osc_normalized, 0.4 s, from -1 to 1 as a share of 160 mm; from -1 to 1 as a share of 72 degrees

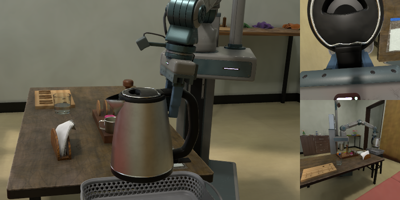R 728 -23 264, 3 -10 -99, -92 -39 1, 40. Base. Camera 1590 69 512, -95 -16 -26, -17 98 4

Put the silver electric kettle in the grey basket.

[0.038, 0.032, -0.256, -0.002, 0.001, 0.020, 0.43, 0.000, 0.000, 0.000]
